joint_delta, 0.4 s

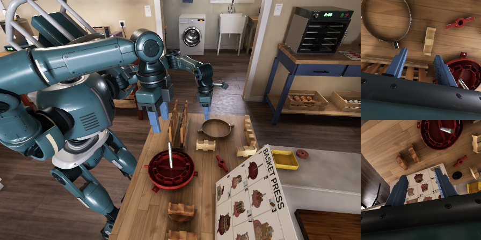R joints 145 16 -122 78 -40 90 -136, 453 -84 1187, 7 0 -100, -8 100 0, 52. L joints 103 51 -92 96 -88 93 -126, 508 268 997, 14 3 -99, 17 -99 -1, 52. Torso joints 343. Base. Camera 665 -440 1504, -31 73 -61, 93 38 -2

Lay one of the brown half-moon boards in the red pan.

R416624483651341357474500 L438372460327365380588500 B500500500
